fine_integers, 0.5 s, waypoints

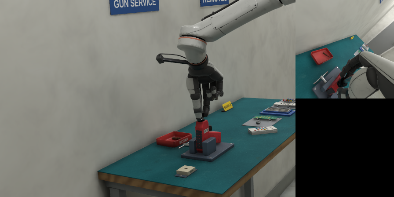R 583 0 934, -2 0 -100, 34 -94 -1, 34, tips 21 39 177, 33 94 178, 9 94 177, -14 58 94, -30 56 84. Base. Camera -253 1314 1305, 62 -76 -20, -78 -62 -7
58268,10,93372,-30896,-5463,314,3365,2090,3861,17654,3347,9361,17797,898,9351,17734,-1438,5751,9390,-3047,5578,8427,0,0,0

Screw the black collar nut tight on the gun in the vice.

58093,92,93426,-26041,-17475,126,3410,2084,3876,17653,3344,9349,17793,896,9356,17730,-1444,5772,9350,-3053,5581,8416,-7,4,1
